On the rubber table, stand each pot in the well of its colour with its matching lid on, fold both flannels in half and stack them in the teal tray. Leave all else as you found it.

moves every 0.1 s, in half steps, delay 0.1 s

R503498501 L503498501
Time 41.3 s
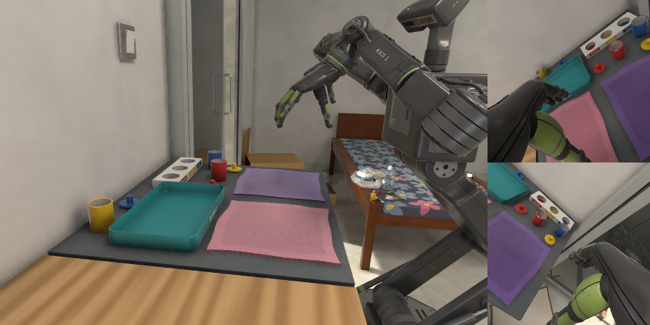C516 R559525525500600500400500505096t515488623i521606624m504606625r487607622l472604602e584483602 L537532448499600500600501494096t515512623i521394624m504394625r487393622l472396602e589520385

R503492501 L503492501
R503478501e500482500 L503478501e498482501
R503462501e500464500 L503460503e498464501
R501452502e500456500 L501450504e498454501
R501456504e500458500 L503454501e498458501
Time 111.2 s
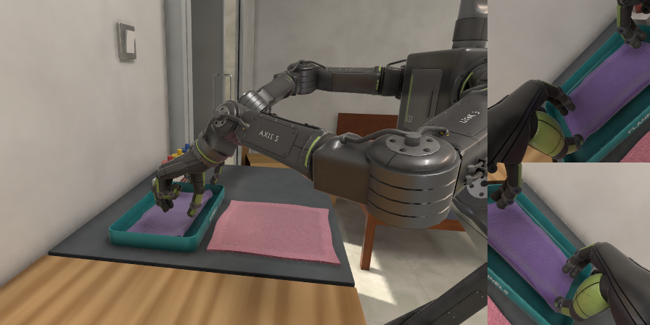C516 R476568448490599501401490492039t515520624i524574625m506574625r490540566l478540559e546507516 L469568405489599502593511466039t515480624i524427626m507426625r490460566l478460558e548529338

R597488486498502494500l501499501 L595488480498502494500l501501501e541486448
R604498483500502494500 L602498477498500494500
R606502482500502494500 L605504478499500492500
R604506483499502492500 L605508478499502492500
R600512484 L601512480499502492500
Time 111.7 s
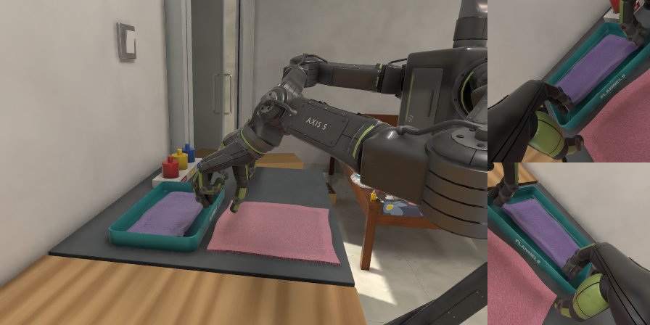C516 R503565444495600500400495493040t515519624i524574625m506575625r490540566l479539560e548503521 L495565399494600501594506465040t515481624i524426626m507426625r490460566l479461560e562525322

R594524484498500494500 L593522482497500492500
R571546486498500494500 L571544490498500494500
R542562487 L544562498
R518558492 L520558504
R506540498 L506540504
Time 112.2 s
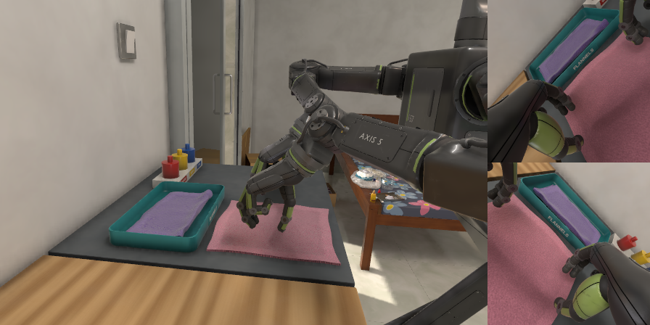C516 R521574440498600499400498494040t515519624i524574625m506575625r490540566l479539560e547508518 L513574395498600500593502465040t515481624i524426626m507425625r490460566l479461560e570527317

R503518501 L501518504
R503504501
R503498501500500500500
hold
R503500501 L503500501
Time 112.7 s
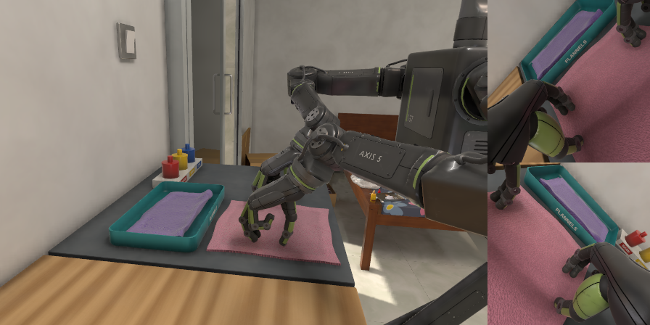C516 R522580440499600499400499494040t515519624i524574625m506575625r490540566l479539560e547512517 L513580396498600500593501464040t515481624i524426626m507425625r490460566l479461560e571529317

R503508501 L505508502
R505516502 L506516504
R505516502 L506514504
R503510503t500506500i500494500m500494500 L503508503t500494500i500507500m500506500
R503506503t500512500i500488500m500488500 L503506501t500488500i500513500m500512500
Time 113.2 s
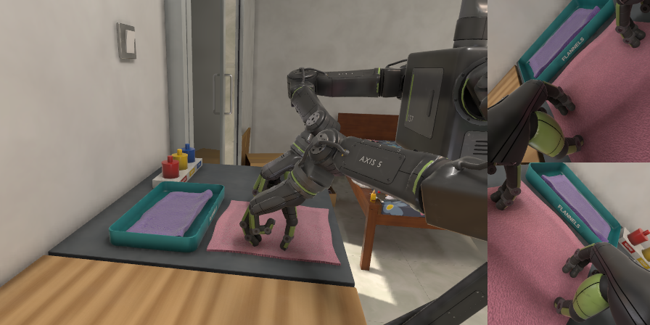C516 R522583440499600499400499494040t515520624i524574625m506575625r490540566l479539560e547514517 L514583396498600500593502464040t515481624i524426626m506426625r490460566l479461560e571530318

L503506501t500488500m500512500
Rt500500499i500487500m500487500 Lt500487499i500508499m500513499
Rt501514497i499494498m500495498r500500499l500500499 Lt500493499i500501499m500507499
R499506504t502526493i498490496m499491496r500500497l500500497 Lt501494499m500506499
R503504503t503534489i497487494m499489493l501500497 Lt501494498i499507498m499503498r500500499
